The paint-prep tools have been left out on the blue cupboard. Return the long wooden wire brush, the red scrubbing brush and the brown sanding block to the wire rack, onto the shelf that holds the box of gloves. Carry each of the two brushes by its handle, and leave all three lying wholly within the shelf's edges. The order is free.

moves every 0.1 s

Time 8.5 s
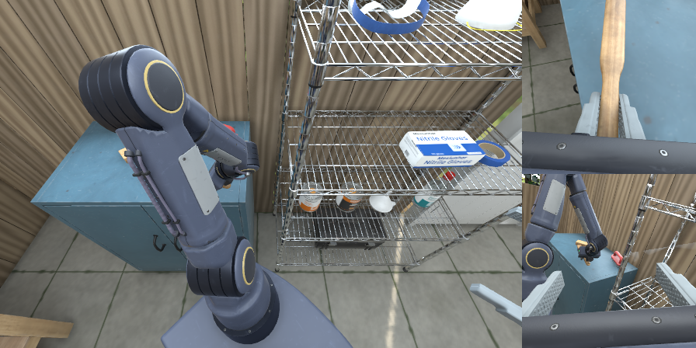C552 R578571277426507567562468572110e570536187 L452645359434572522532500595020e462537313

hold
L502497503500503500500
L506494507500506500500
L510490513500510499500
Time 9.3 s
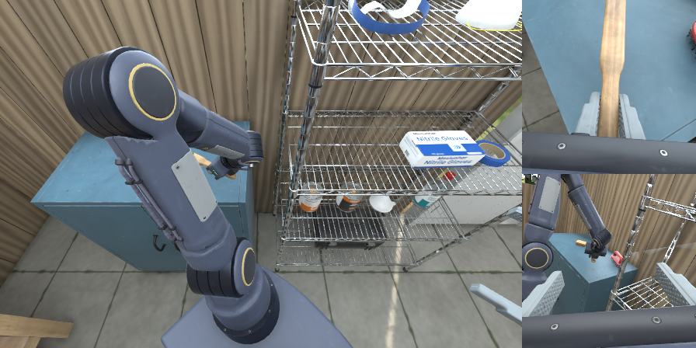C552 R578571277426507567562468572110e570536187 L461638369444574537556501583020e461536307

L522479524499519500500
L524478524500520500500
L525479523500520500500
L524479521500520501500
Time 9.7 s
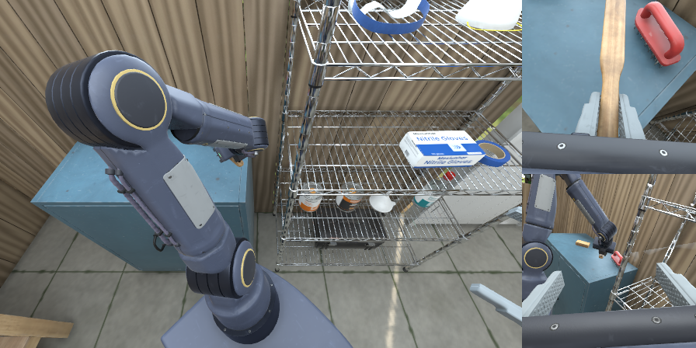C552 R578571277426507567562468572110e570536187 L470630378454575549575502567020e461535303

L524479520500520501500
L526480518500520500500
L526482517500519500500
L526483516500520501500
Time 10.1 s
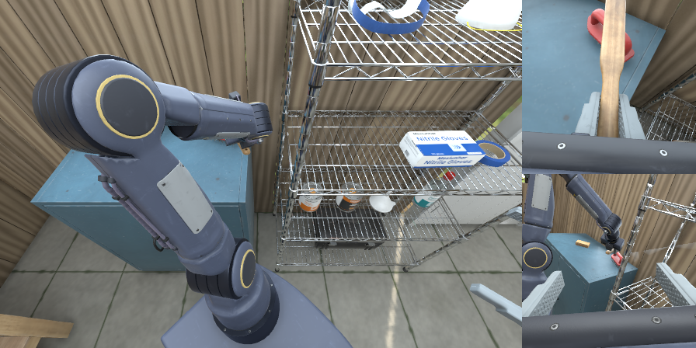C552 R578571277426507567562468572110e570536187 L482622388472575560592504539020e460534300

L526484514500520501500
L527485513500519500500
L528486512500520500500
L528489510500520500500
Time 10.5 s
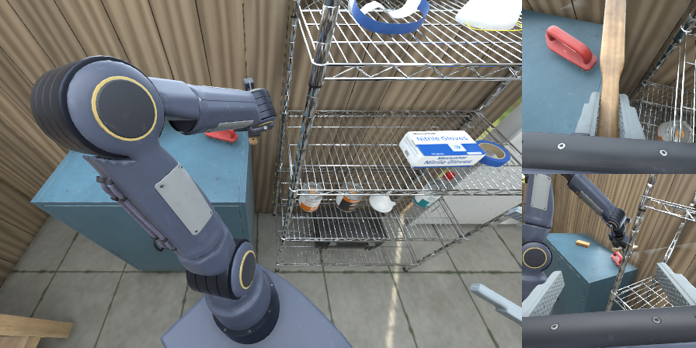C552 R578571277426507567562468572110e570536187 L493616394489575565599505512020e459534300

L529491509500520500500
L530494509500519499500
L532496510500519499500
L534499511500520500500
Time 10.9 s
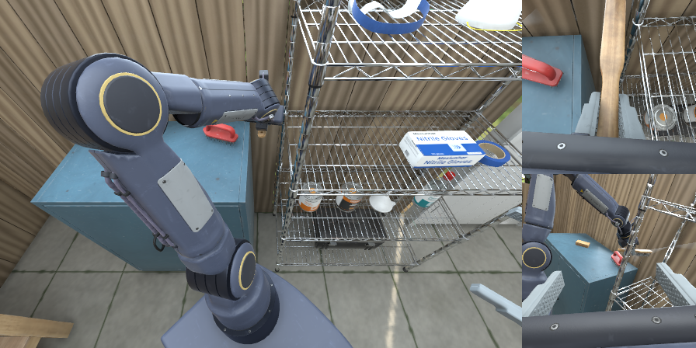C552 R578571277426507567562468572110e570536187 L504613397506576565599504487020e460535303

L536501513500520500500
L540503518500519499500
L544505522501519498500
L548506522502519498500
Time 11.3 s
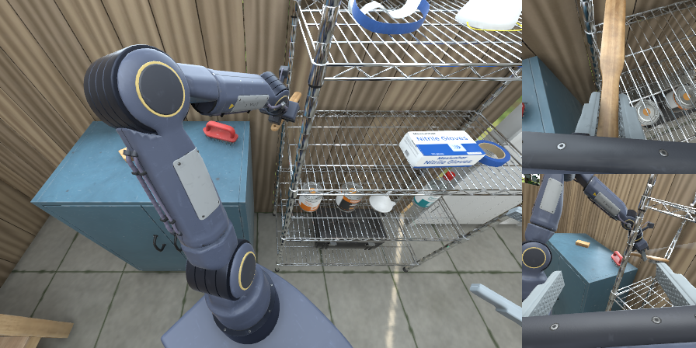C552 R578571277426507567562468572110e570536187 L523615405526576559590503456020e464538314

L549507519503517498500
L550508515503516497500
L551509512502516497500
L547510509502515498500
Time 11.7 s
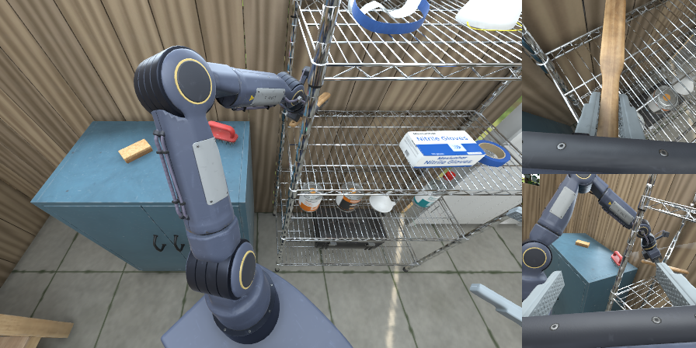C552 R578571277426507567562468572110e570536187 L544619412542574553577502436020e470544329

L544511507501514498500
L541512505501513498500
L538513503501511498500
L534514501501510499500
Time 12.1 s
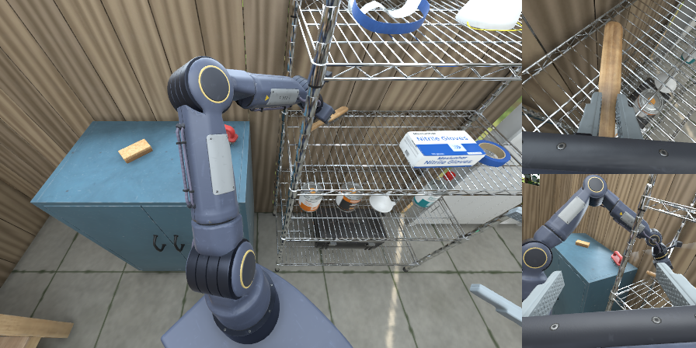C552 R577571277426507567562468572110e570536186 L560624415552572546565501424017e475553341

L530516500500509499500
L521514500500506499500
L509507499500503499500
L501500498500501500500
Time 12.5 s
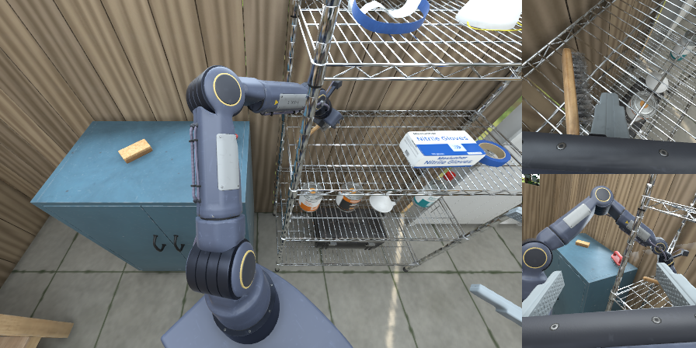C552 R577571277426507567562468572110e570536186 L571630416558571540556501417000e478560348

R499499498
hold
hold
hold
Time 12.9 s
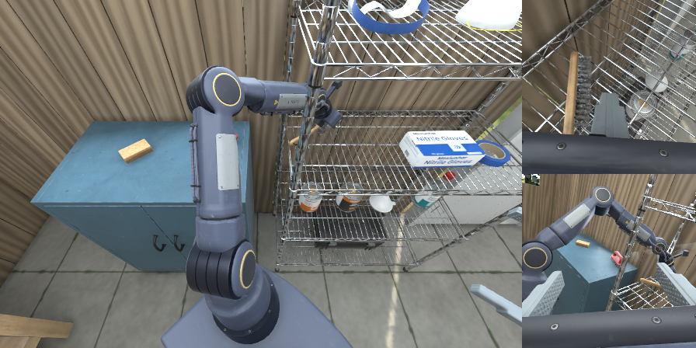C552 R577571277426507567562468572110e570536186 L570630416557572540556501417000e478560348

L496498499500500500540
L490498498500499500540
L480497497500498500540e483498497
L472497497500498499540e477496494
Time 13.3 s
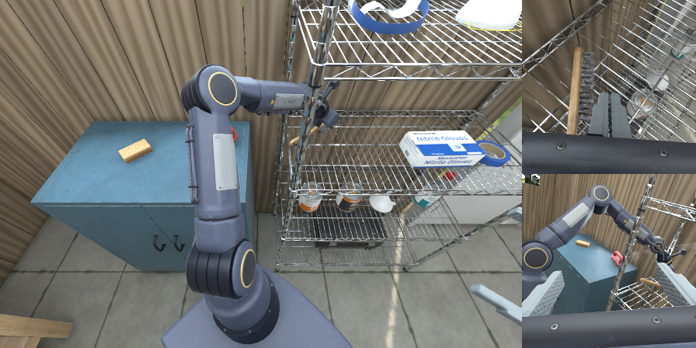C552 R577571277426507567562468572110e570536186 L568629415557572540557501418001e475559347

L465498497500497499540e475493490
L462500496500497499536e474493488
L464502496500497500500e474496490
L469505496500497500500e478499493
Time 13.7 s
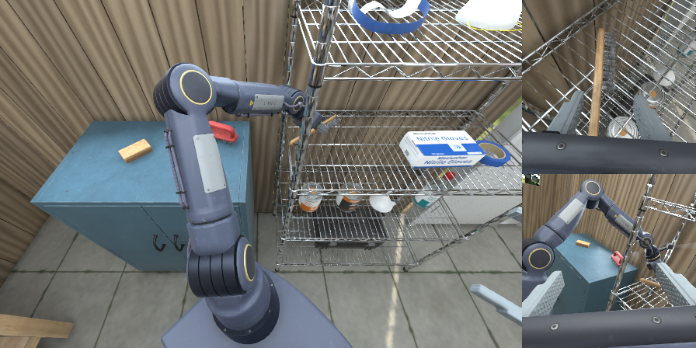C552 R577571277426507567562468572110e570536187 L552629414556571543561500421059e464557343

L479510498e487501497
L487515499
L496518500500500500500
L502518502
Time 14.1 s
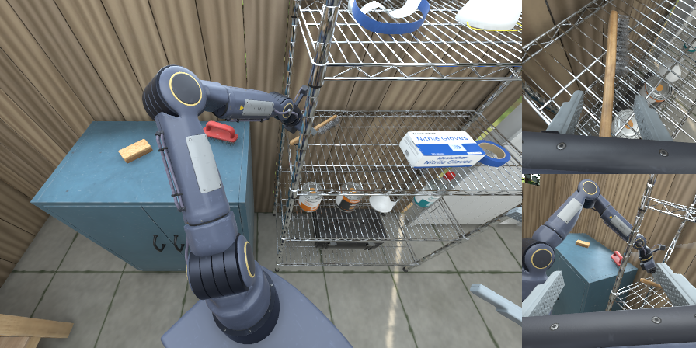C552 R578571277426507567562468572110e570536187 L546635414555571544562500422059e461558343

L505517503
L504515503
L502511502
L501508500
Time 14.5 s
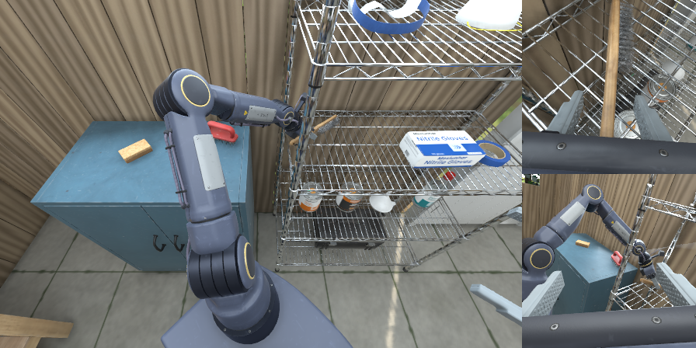C552 R577571277426507567562468572110e570536186 L548642415555571544562500422059e463561346

hold
L500500499
hold
L500499499500499500460
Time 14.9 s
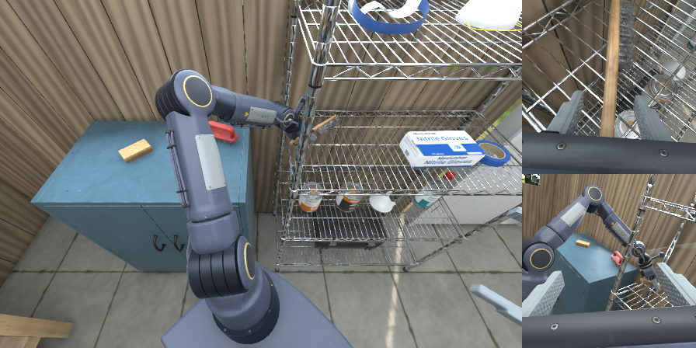C552 R577571277426507567562468572110e570536186 L548643415555571544562500422059e464561347

L500499499500499500460
L500499499501500500460
hold
hold
